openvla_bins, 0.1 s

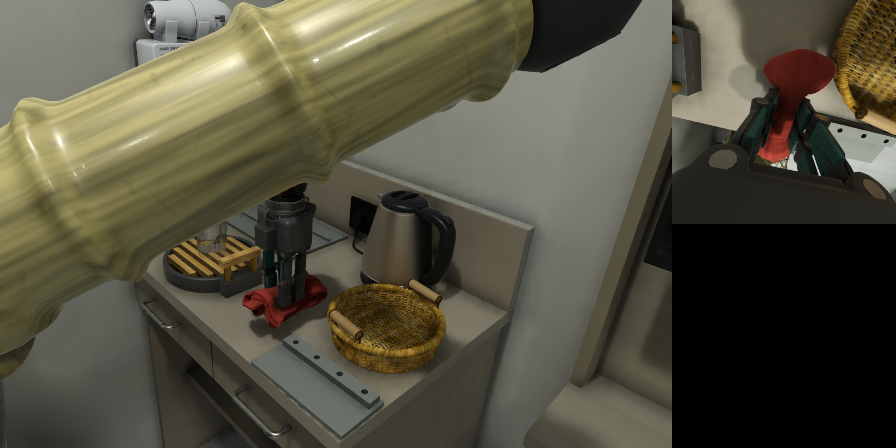R -89 111 825, -5 91 41, 69 33 -64, 24. Base. Camera 528, 5 -91 -42

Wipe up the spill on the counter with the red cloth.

128 128 128 128 128 128 36 128 128 128
